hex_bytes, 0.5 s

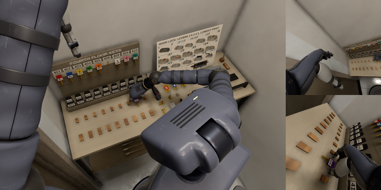R -29 1037 646, -5 98 17, -95 0 -31, 23, tips 15 21 125, 15 73 126, 7 44 74, -10 40 66, -22 39 60. L -175 300 340, 0 100 0, 73 0 -69, 96, tips 15 12 123, 21 -106 124, 4 -106 125, -13 -107 122, -28 -104 102. Base. Camera 1061, 1 84 55, 100 -1 0

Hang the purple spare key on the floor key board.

80A802842800800800C7D80181F8008017DB800800800800800800800800800800800800800800800800000800800800800800800800800800800800800800800800800800800
